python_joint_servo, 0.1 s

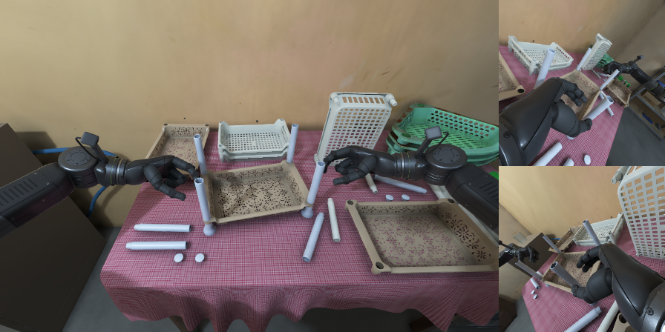R joints 66 56 -54 80 138 -56 2, 561 -202 143, -31 87 -37, 94 34 0, 34, tips 14 22 124, 24 71 125, 6 71 126, -10 40 66, -22 39 59. L joints 75 56 -70 88 146 -53 -3, 513 141 143, -47 -80 -38, -86 50 0, 33, tips 15 -23 124, 23 -71 125, 6 -71 126, -9 -40 66, -21 -39 60. Torso joints 175. Base. Head 0 31. Camera 172 0 513, 75 0 -66, 0 -100 0
right.servo_j([1.153, 0.975, -0.948, 1.389, 2.404, -0.982, 0.033])
right.gripper.move(0.034)
right.move_thumb(0.014, 0.022, 0.124)
right.move_index(0.024, 0.071, 0.125)
right.move_middle(0.006, 0.071, 0.126)
right.move_ring(-0.010, 0.040, 0.066)
right.move_little(-0.022, 0.039, 0.059)
left.servo_j([1.310, 0.982, -1.225, 1.531, 2.545, -0.929, -0.047])
left.gripper.move(0.033)
left.move_thumb(0.015, -0.023, 0.124)
left.move_index(0.023, -0.071, 0.125)
left.move_middle(0.006, -0.071, 0.126)
left.move_ring(-0.009, -0.040, 0.066)
left.move_little(-0.021, -0.039, 0.060)
torso.move(0.175)
base.move(0.000, 0.000, 0.000)
head.move(0.001, 0.549)

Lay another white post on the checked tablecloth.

right.servo_j([1.146, 0.977, -0.950, 1.418, 2.396, -0.958, 0.046])
right.move_thumb(0.015, 0.022, 0.124)
right.move_little(-0.021, 0.039, 0.058)
left.servo_j([1.307, 0.984, -1.227, 1.554, 2.538, -0.909, -0.037])
left.move_ring(-0.010, -0.040, 0.065)
